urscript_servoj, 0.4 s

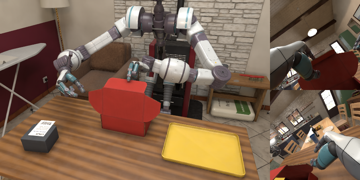R joints 65 50 -35 91 86 -36 49, 868 -239 204, 19 89 -42, 98 -20 0, 15, tips 21 33 153, 23 83 155, 9 54 93. L joints 76 34 -72 123 -32 -80 80, 743 -2 235, 86 -2 -51, -51 -1 -86, 29, tips 22 -26 153, 22 -97 155, 8 -54 93. Torso joints 484. Base. Camera 1627 308 699, -84 -27 -48, -31 95 -1
servoj([1.1400, 0.8669, -0.6187, 1.5814, 1.4979, -0.6332, 0.8476]) # right
rq_move(222) # right
set_thumb([0.021, 0.033, 0.153]) # right
set_index([0.023, 0.083, 0.155]) # right
set_middle([0.009, 0.054, 0.093]) # right
servoj([1.3239, 0.5871, -1.2597, 2.1506, -0.5578, -1.3987, 1.3895]) # left
rq_move(192) # left
set_thumb([0.022, -0.026, 0.153]) # left
set_index([0.022, -0.097, 0.155]) # left
set_middle([0.008, -0.054, 0.093]) # left
set_torso([0.484])
set_base([0.000, 0.000, 0.0000])

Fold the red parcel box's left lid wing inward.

servoj([1.1401, 0.8672, -0.6192, 1.5820, 1.4969, -0.6332, 0.8490]) # right
servoj([1.2823, 0.8013, -1.0933, 2.2500, -0.2097, -1.2183, 1.5635]) # left
rq_move(219) # left
set_thumb([0.022, -0.033, 0.152]) # left
set_index([0.022, -0.085, 0.153]) # left
set_middle([0.009, -0.054, 0.086]) # left
set_base([0.000, 0.000, 0.0004])
